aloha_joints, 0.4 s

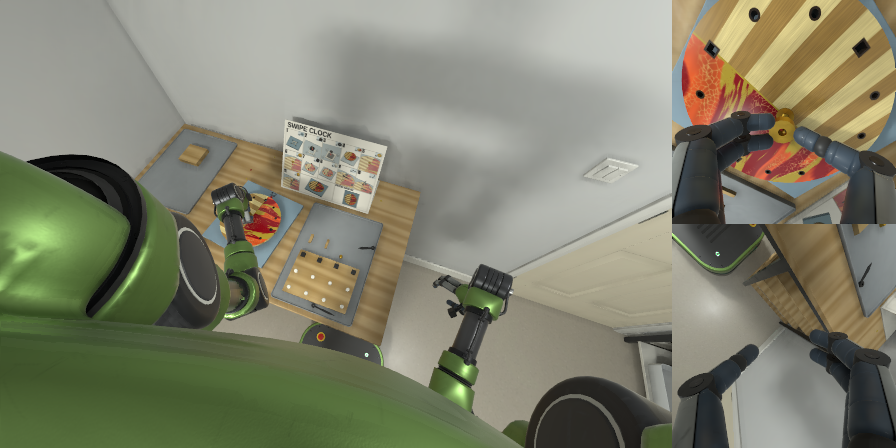R joints 11 -14 110 -14 -102 -69, 385 -252 978, 24 35 -91, 52 74 42, 56, tips 0 -37 145, 12 36 147, -12 36 147. L joints 41 6 79 9 -49 165, 448 526 922, -4 -2 -100, 87 50 -4, 18, tips 0 18 129, 12 -17 131, -12 -17 130. Torso joints 842. Base. Camera 92 23 1828, 43 16 -89, 34 -94 0
[0.719, 0.110, 1.377, 0.161, -0.847, 2.877, 0.15, 0.000, 0.018, 0.129, 0.012, -0.017, 0.131, -0.012, -0.017, 0.130, 0.198, -0.241, 1.920, -0.242, -1.779, -1.198, 0.44, 0.000, -0.037, 0.145, 0.012, 0.036, 0.147, -0.012, 0.036, 0.147, 0.842, 0.000, 0.000, 0.000]

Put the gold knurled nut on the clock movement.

[0.719, 0.123, 1.304, 0.171, -0.785, 2.863, 0.03, 0.000, 0.014, 0.127, 0.012, -0.013, 0.129, -0.012, -0.014, 0.128, 0.198, -0.241, 1.920, -0.242, -1.779, -1.198, 0.44, 0.000, -0.037, 0.145, 0.012, 0.036, 0.147, -0.012, 0.036, 0.147, 0.842, 0.000, 0.000, 0.000]
